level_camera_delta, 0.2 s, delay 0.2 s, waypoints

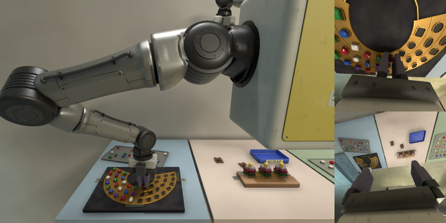R 254 -112 871, 0 100 0, 100 0 2, 94. L -84 413 556, 0 100 0, 100 0 -10, 13. Camera 456, 0 25 97, 100 -1 0

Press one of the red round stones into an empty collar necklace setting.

R500499500 L502506500500500500504
